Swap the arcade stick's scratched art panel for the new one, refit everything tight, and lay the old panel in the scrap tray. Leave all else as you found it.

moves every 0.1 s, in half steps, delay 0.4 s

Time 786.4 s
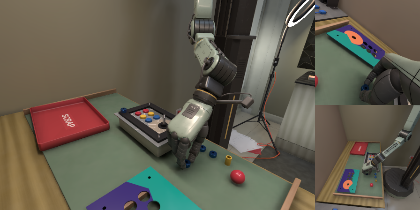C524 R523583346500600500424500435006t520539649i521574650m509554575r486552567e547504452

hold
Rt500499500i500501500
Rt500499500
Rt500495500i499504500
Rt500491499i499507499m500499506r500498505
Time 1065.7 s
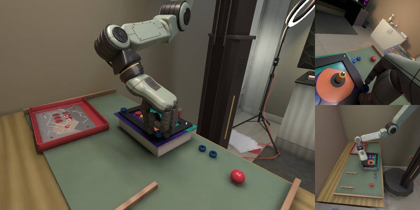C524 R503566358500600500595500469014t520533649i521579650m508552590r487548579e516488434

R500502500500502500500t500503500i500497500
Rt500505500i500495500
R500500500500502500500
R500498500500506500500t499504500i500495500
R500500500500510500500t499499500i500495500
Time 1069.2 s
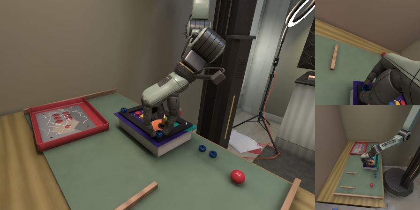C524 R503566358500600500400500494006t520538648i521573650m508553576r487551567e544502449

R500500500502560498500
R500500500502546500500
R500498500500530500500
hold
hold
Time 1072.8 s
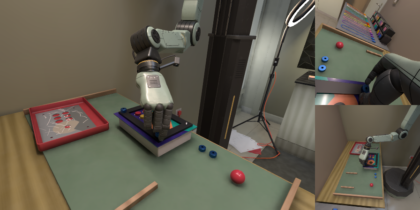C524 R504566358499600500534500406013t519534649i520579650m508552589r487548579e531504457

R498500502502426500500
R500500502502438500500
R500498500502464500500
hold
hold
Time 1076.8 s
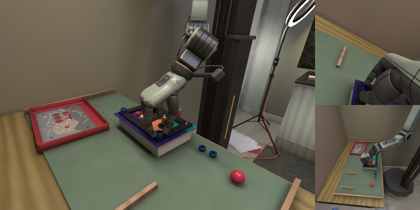C524 R503567358500600499403500474007t520538648i521574650m509554576r487552568e544504453

R500500502500566500500
R500500500500560500500
R500498500502548500500
R500498502502530498500
R500500500500512498500
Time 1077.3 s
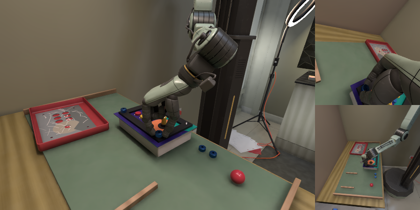C524 R504567358500600499407500538007t520538648i521574650m509554576r487552568e543494433

hold
R500498502500500500500
hold
R500500500500498500500t501506498i501494498
R500500500500496500500t500501500i500501500
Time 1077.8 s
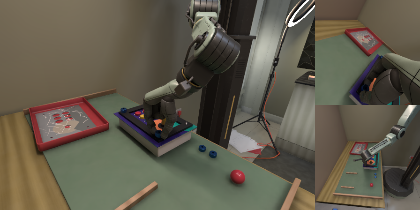C524 R503567358500600500424500565007t520538648i521574650m509554576r487552568e541487424

R500500502500492500500t500499500
R500500502500484500500i500501500
R500500500500468500500t500499500
R500500500500448500500i500501500
R500500500498434500500t500498500i500503500
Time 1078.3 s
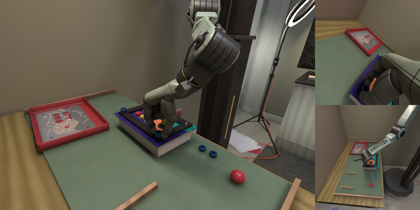C524 R503567358500600500422500563008t520537648i521575650m509554576r487552568e541488425

R500500502498426500500
R500500502498420500500m500500501r500499501
R500500500498422500500i499501500m500499506r500498505
R500500500498428500500t499499500m500498509r500497508
R500500500498430500500m499498509r500497508
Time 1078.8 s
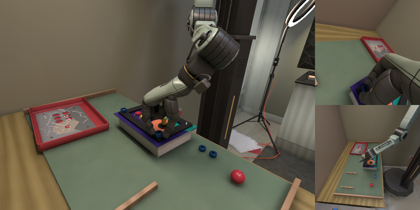C524 R504567358501600500401501515012t520535649i521578650m509554576r487552568e544499442

R500500500498434500500m499500506r500499506
R500500500498442500500m499501504r500500504
R500500500498446500500m500500503r500500503
R500500500498446500500m500500503
R498500498498446500500
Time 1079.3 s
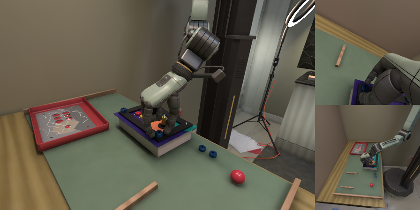C524 R504567358500600501415501448013t519534649i520579650m508551586r487548577e544506462

R498500500500448498500m500501501
R500500500500448498500
R500500500498448500500
R500500500500448500500
R500500500500448498500
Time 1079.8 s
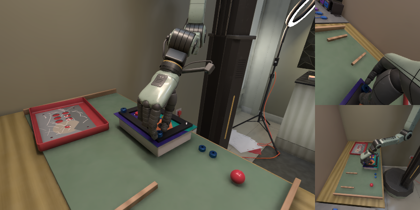C524 R503567358500600501452501412013t519534649i520579650m508552590r487548580e542508468

R498500500500448498500
R498500500500448500500
R500500500500446500500
R500500500500440500500
R498500500500436500500
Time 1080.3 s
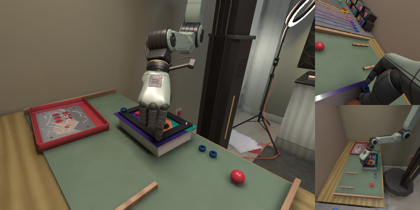C524 R504567358500600500501500400013t519534649i520579650m508552590r487548580e537507465

R498500500502432498500
R500500500502426498500
R500500500502422500500
R500500500502424500500
R500498500502430500500
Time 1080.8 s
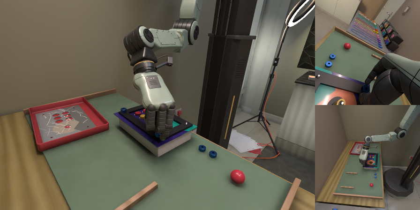C524 R503567358500600500556500417013t519534649i520579650m508552590r487548580e527501453

R500498502502446500500
R500498502502474500500
hold
hold
hold
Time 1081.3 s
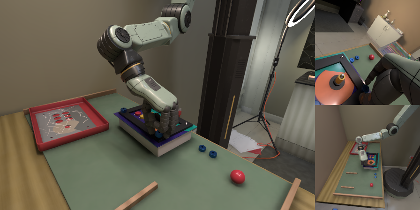C524 R503567358500600499594500466013t519534649i520579650m508552590r487548580e516488434

Rt500503500i500497500
R500502498500502500500t500505500i500495500
R500502500500504500500i501495500
R500500502500504500500t500504500i501495500
R500498502500508500500t500501499i500498499
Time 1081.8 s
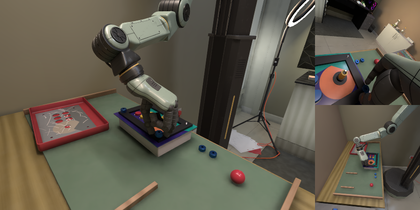C524 R504566358500600500596500472013t519534649i520579650m508552590r487548580e515487433

R500500500500514500500t501506498i501493498m500500498r500500498
R500500500500522500500t502511497i502489497m500499496r500500496
R500500500500530500500t502513497i502488497
R500498502498540500500m500500496r500500496
R500498502498550500500i501488497m500500496r500500497
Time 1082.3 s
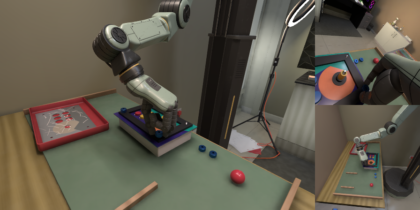C524 R504567358500600500594500465008t519537648i521575650m508553589r487548579e516489435

R500500500500558500500i501488496m500500496r500500497
R500500500500564500500m500500496r500501497
R500500502500566502500
R500500502500566502500m500500496r500501497
R500500500498564500500
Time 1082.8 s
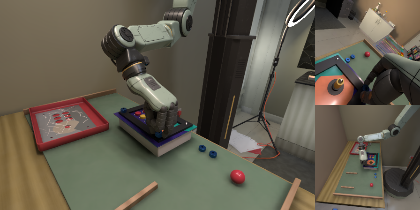C524 R504567358500600500571500430006t518538648i521573650m508552583r487548573e523498447

R500500500498562500500t504512497m500500497r500501497
R500500502500560502500
R500500502500556502500m500501498r500501498
R500500500500554502500
R500500500500554502500
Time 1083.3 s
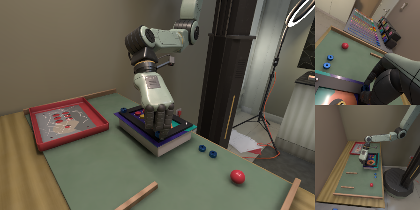C524 R504567358501600500516500401006t518538648i521573650m508552578r487550569e535506462

R500500500500552502500
R500500500500552502500
R500500500500552502500
R500500500500552500500
R500500500500554500500
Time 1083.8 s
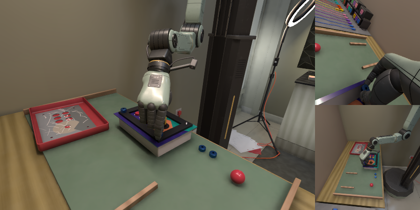C524 R503567358501600500469500405006t520539648i521574650m508553576r487551568e541508468

R500500500500556500500
R502500500502558500500
R502500500502562500500
R500500500500564500500
R500500500500566500500
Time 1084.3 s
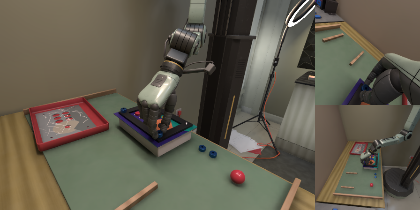C524 R503567358500600499423500437006t520539649i521574650m508553576r487551568e543507465

R500500500502566500500
R500500500502566500500
R500500500502566500500
R500500500502566500500
R500500500502566500500
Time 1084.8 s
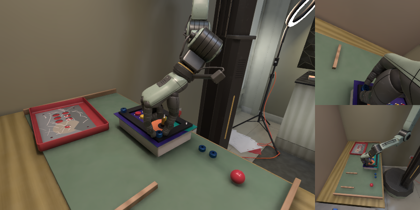C524 R503567358500600499401500487006t520538649i521574650m508553576r487551568e544503450

R500500500502560498500
R500498500500548498500
R500498500500530500500
R500498500502512500500
hold
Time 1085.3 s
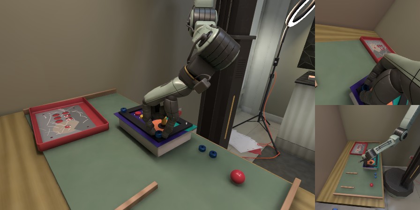C524 R504567358500600500413500549006t520539649i521574650m508553576r487551568e542491429

hold
Rt501509498i501491498m500501500r500501500
R500500500500496500500t500503499i500497499m500501500
R500500500500488500500t500499500i500501500m500499500r500499500
R500500502498476500500m500499500r500499500
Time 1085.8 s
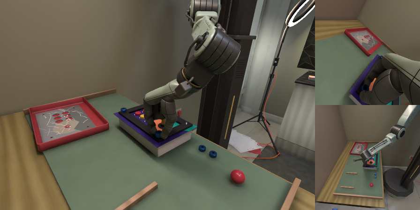C524 R504567358500600500423500564006t520538649i521574650m508553576r487551568e541487423

R500500502498458500500t500499500
R500500502500440500500t500499500i500501500
R500500500500428500500t500497500i500503500
R500500500500422500500t500497500
R500500500498422500500m500500502r500499502
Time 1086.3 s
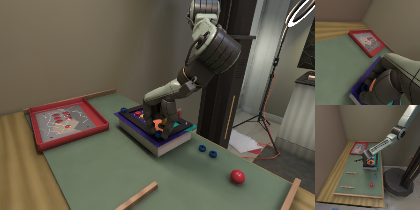C524 R503567358500600500415500553009t520537649i521576650m508553576r487550568e542492431

R500500502498426500500m500500507r500499506
R500502502498430500500m500501508r500500508
R500502500498434500500m500500507r500499507
R500500500498440500500m500501504r500499506
R500500498498444500500m500500503r500499504
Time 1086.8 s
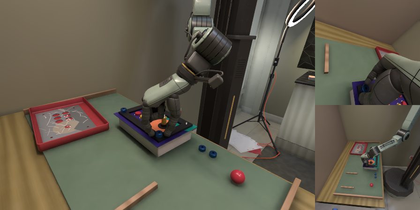C524 R504567358500600501402501479013t520533649i521579650m508553578r487550570e544504453

R500500498498444500500m500500503
R500500500498446498500
R498500502498448498500m499500502r500500501
R498500502500448500500m499500502
R500500500500448500500
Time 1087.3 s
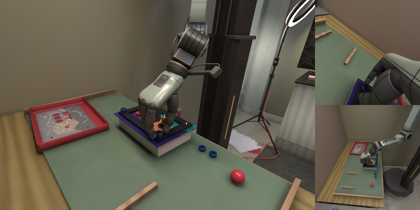C524 R504567358499600501431500428014t520533649i521579650m508553587r487549579e543507466

R500500498498450498500
R500500500500448498500
R500500500500448500500
R500500500500448500500
R498500500500446500500
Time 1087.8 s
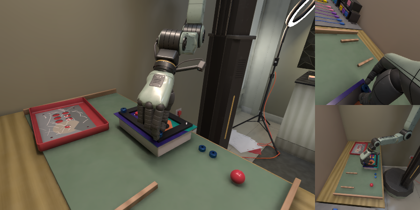C524 R504567358500600500469500405014t520533649i521579650m508553589r487549580e540508468

R498500502500442498500
R500500502502438498500
R500500500502436500500
R498500498500430500500
R500500500500424500500
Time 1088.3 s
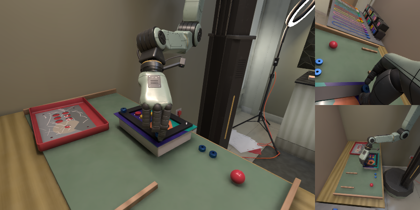C524 R504567358500600500526500404014t520533649i521579650m507553589r487549580e533505461

R500500500502422500500
R498500500502426500500
R498498500502434500500
R500498502502458500500
hold
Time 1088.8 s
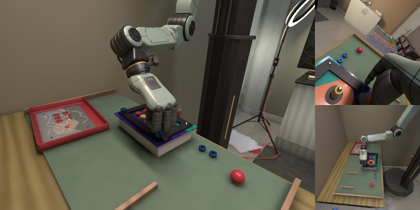C524 R504567358499600499577500437014t520533649i521579650m507553589r487549580e521495443

R502500502502498500500
hold
R500500500500500500500
Rt500501500i500498500
Rt500505500i500495500
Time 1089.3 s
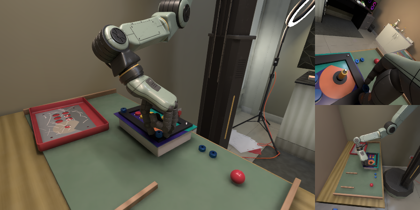C524 R504567358500600500596500472014t520533649i521579650m507553589r487549580e515487433

R500500500500502500500i500494500
Rt499505500i500494500
R500500500500504500500t499500500i500498500
R500500500500508500500t500505498i501495498m500500499r500500499
R500500500500512500500t501510497i502490497m501500496r500500496
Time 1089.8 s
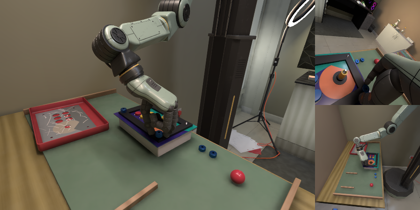C524 R504567358500600500596500472010t520536649i521576650m507553589r487549580e515487433

R498500500500520500500t502513496i502487496
R500500500500528500500m500500496r500500496
R500498500500538500500m500500496r500500497
R500500502500548500500t502512497m500500496r500500497
R500500502500558500500m500500496r500500497
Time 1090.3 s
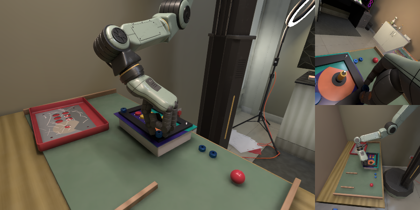C524 R504567358500600500592500462007t519538648i522573650m508553586r487549577e517490436

R500500502498562500500m500500496r500501497
R500500500498564502500
R500500500500566502500m500500497r500501497
R500500502500566500500m500500497r500501497
R500500502500564500500
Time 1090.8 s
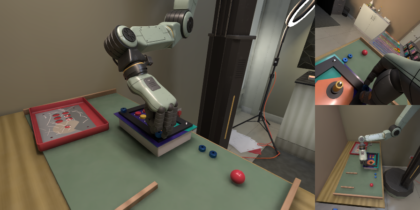C524 R504567358500600501568500427006t519538648i521573650m508553581r487549572e525500450

R500500500500560502500
R500500500500556502500m500501499r500502499
R500500502500554502500
R500500502500552502500
R500500502500552502500
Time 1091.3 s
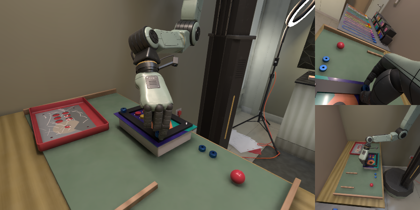C524 R504567358501600501513500401006t520538648i521573650m508553577r487550568e536506463

R500500502500552502500
R500500502500552502500
R500500500500552500500
R500500500500552500500
R500500502500554500500
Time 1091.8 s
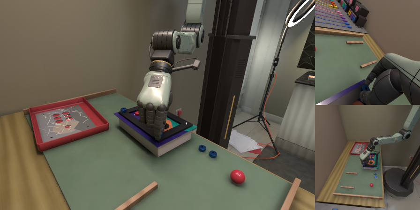C524 R503567358500600500462500408007t520538648i521573650m508554576r487552567e542508468

R500500500502558500500
R500500500502562500500
R500500500500564500500
R500500500500564500500
R500500500502566500500
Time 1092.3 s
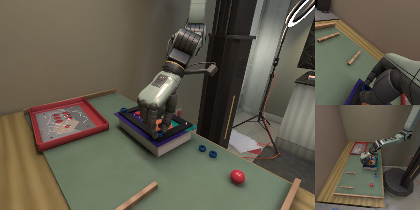C524 R503567358500600500418500443007t520538648i521573650m508554576r487552567e544507463

R500500500502566500500
R500500500502566500500
R500500500502566500500
R500500500502566500500
R500500500500562500500
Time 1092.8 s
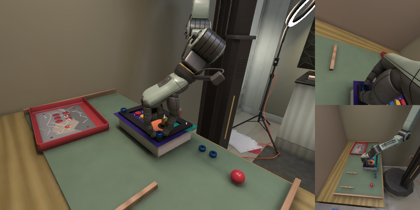C524 R503567358500600499400500503007t520538648i521573650m508554576r487552567e544501447

R500500500500550498500
R500500500502536498500
R500498502502518500500
hold
hold
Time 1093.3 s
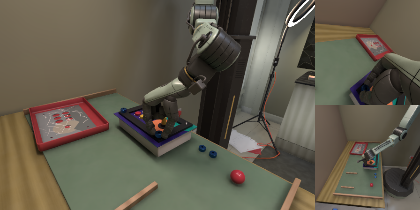C524 R503567358500600499418500558007t520538648i521573650m508554576r487552567e541489427

R500500500
Rt501508498i501492498
Rt500502500i500498500
R500500500500494498500t500499500i500501500
R500500500500486498500
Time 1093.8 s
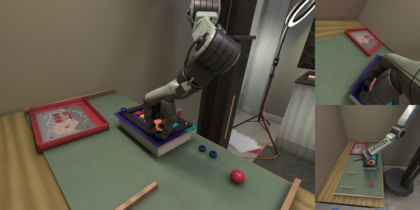C524 R503567358500600500423499564007t520538648i521573650m508554576r487552567e541487423

R500500502498474500500t500499500i500501500
R500500500498454500500t500499500i500501500
R500500500500438500500t500496500i500503500
R500500500500426500500i500504499
R500502502498420500500t500498500m500500501r500500501
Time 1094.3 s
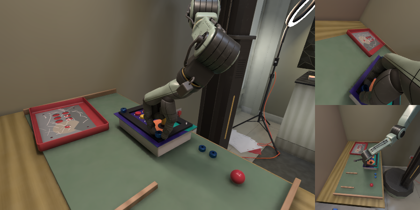C524 R503567358500600500416500555010t520536649i521575651m508554576r487552567e542490428

R500500502498422500500i499502500m500499506r500498505
R500500500498428502500m500500507r500499506
R500500500498432500500m500500507r500499506
R500500500498434500500i500499500m500501505r500499506
R500500500498440500500t499500500r500498505
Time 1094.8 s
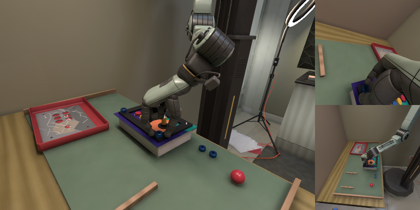C524 R503567358501600501401501489015t520533649i521579650m508554577r487552569e544503450

R500500500498444500500m499500503r500498505
R500500500498446498500
R500500500498446498500m500500502
R498500498498448500500m500500502
R498500500500448500500
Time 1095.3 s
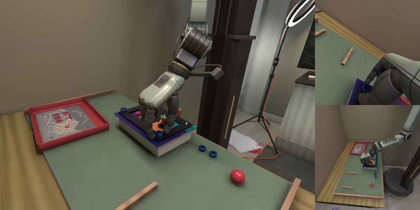C524 R504567358500600501421500438015t520533649i520579650m508554585r487549578e543507465

R500500500500448500500m500499501
R500500500498448498500m500499501
R500500500500448498500m500499501
R498500500500448500500
R498500500500448500500
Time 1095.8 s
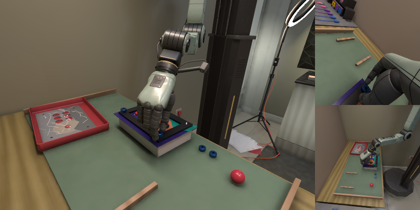C524 R504567358499600500467500406015t519533649i521579650m508554588r487548580e541508468

R500500502500446498500
R500500500500442498500
R498500500500438500500
R500500500502434500500
R500500500502430500500
